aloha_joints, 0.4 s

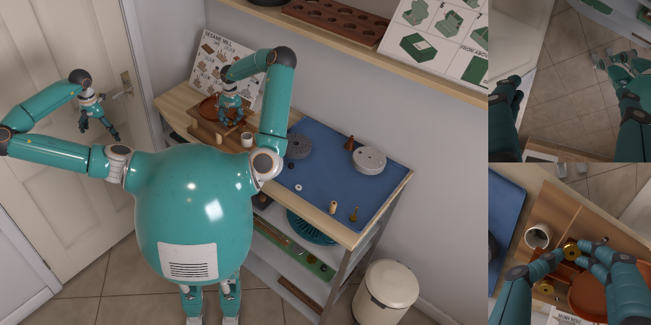R joints 143 43 -133 103 -41 52 147, 435 -99 147, 0 1 -100, 13 99 1, 14, tips 0 -15 144, 12 18 146, -12 14 145. L joints 80 121 -50 131 -57 94 -74, 251 378 239, 0 -1 -100, -35 -94 1, 126, tips 0 75 145, 12 -74 147, -12 -74 147. Torso joints 480. Base. Camera -797 -186 1198, 69 2 -73, 2 -100 0
[1.404, 2.113, -0.868, 2.294, -0.994, 1.638, -1.296, 1.00, 0.000, 0.075, 0.145, 0.012, -0.074, 0.147, -0.012, -0.074, 0.147, 2.488, 0.743, -2.329, 1.799, -0.715, 0.901, 2.574, 0.11, 0.000, -0.015, 0.144, 0.012, 0.018, 0.146, -0.012, 0.014, 0.145, 0.480, 0.000, 0.000, 0.000]

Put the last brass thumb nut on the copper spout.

[1.403, 2.112, -0.868, 2.294, -0.994, 1.638, -1.294, 1.00, 0.000, 0.075, 0.145, 0.012, -0.074, 0.147, -0.012, -0.074, 0.147, 2.464, 0.760, -2.290, 1.791, -0.748, 0.939, 2.434, 0.14, 0.000, -0.018, 0.144, 0.012, 0.020, 0.146, -0.012, 0.017, 0.146, 0.480, 0.000, 0.000, 0.000]
